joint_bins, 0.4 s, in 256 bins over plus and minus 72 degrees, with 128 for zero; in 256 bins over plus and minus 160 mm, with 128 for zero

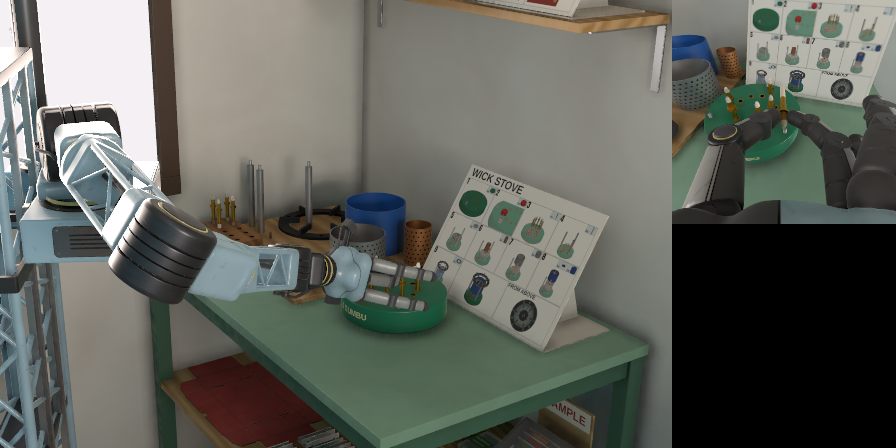R joints 72 91 56 137 -27 -29 12, 629 86 941, 73 60 -32, 63 -77 -1, 6, tips 0 -16 176, 30 108 170, 0 13 178, -30 108 169. Torso joints 610. Base. Camera 386 -1726 1717, 7 94 -34, 100 -8 1

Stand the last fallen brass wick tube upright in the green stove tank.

127 125 128 128 129 128 127 0 128 128 128 128 127 128 128 128 128 128 126 128 128 128 128 128
